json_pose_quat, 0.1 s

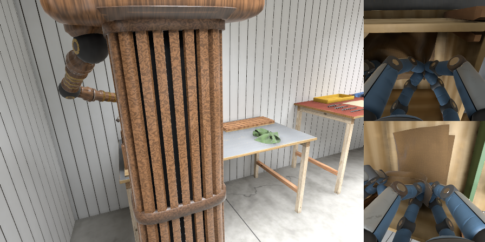R 560 101 144, 31 -11 -94, -65 70 -30, 4, tips 0 -10 179, 12 5 181, 1 13 183, -9 -2 183. L 672 97 147, 0 0 -100, 73 69 0, 9, tips 0 14 174, 13 0 173, 1 -14 174, -9 3 172. Base. Camera -793 174 683, 91 -28 -30, -31 -95 -7
{"right": {"position": [0.560, 0.101, 0.144], "rotation": [0.127, -0.373, 0.912, -0.111], "gripper": 0.004, "thumb": [0.000, -0.010, 0.179], "index": [0.012, 0.005, 0.181], "middle": [0.001, 0.013, 0.183], "ring": [-0.009, -0.002, 0.183]}, "left": {"position": [0.672, 0.097, 0.147], "rotation": [0.002, -0.395, -0.919, 0.000], "gripper": 0.009, "thumb": [0.000, 0.014, 0.174], "index": [0.013, 0.000, 0.173], "middle": [0.001, -0.014, 0.174], "ring": [-0.009, 0.003, 0.172]}, "base": [0.000, 0.000, 0.000]}

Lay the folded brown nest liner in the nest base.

{"right": {"position": [0.559, 0.091, 0.135], "rotation": [0.115, -0.376, 0.911, -0.127], "gripper": 0.000, "thumb": [0.000, 0.022, 0.155], "index": [-0.038, 0.000, 0.138], "middle": [0.000, -0.039, 0.137], "ring": [0.042, 0.000, 0.138]}, "left": {"position": [0.672, 0.088, 0.137], "rotation": [0.001, -0.395, -0.919, -0.001], "gripper": 0.000, "thumb": [0.000, -0.007, 0.159], "index": [-0.017, 0.000, 0.151], "middle": [0.000, 0.018, 0.150], "ring": [0.018, 0.000, 0.150]}}
